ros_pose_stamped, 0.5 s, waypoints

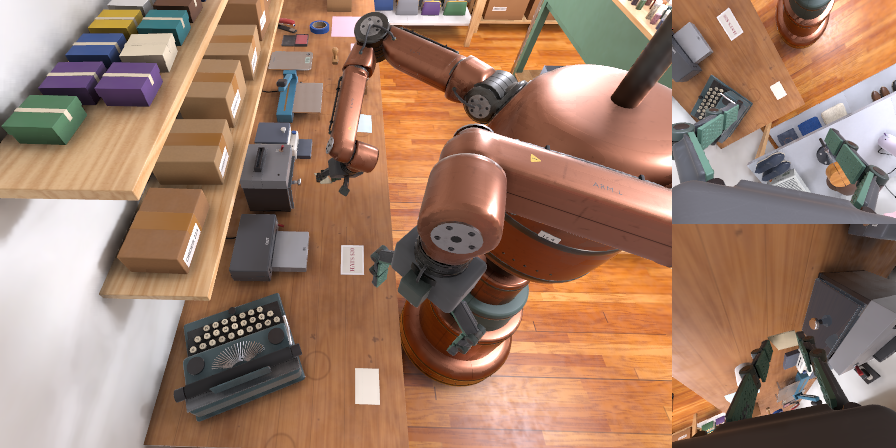R 286 -592 122, -2 -60 -80, 86 -41 29, 44. L 615 -19 501, 0 0 -100, 0 100 0, 138. Camera 851 53 1042, -40 -42 -81, -73 69 0
right_pose: {position: {x: 0.2855, y: -0.5922, z: 0.1217}, orientation: {x: 0.824, y: 0.469, z: -0.167, w: 0.270}}
right_gripper: {position: 0.0444}
left_pose: {position: {x: 0.6151, y: -0.0192, z: 0.5014}, orientation: {x: 0.000, y: -1.000, z: 0.000, w: 0.001}}
left_gripper: {position: 0.1380}

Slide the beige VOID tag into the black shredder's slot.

right_pose: {position: {x: 0.2989, y: -0.6231, z: 0.2101}, orientation: {x: 0.938, y: 0.234, z: -0.003, w: 0.256}}
right_gripper: {position: 0.0407}
left_pose: {position: {x: 0.6151, y: -0.0194, z: 0.5014}, orientation: {x: 0.000, y: -1.000, z: 0.000, w: 0.000}}
